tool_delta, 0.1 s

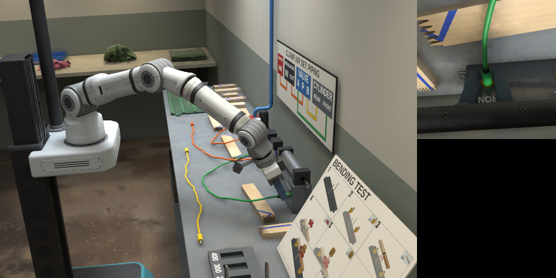R 197 702 1319, 40 92 5, -13 1 99, 21. Base. Camera 755, -2 36 93, 100 4 0

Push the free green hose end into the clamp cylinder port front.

R500500500500500500509
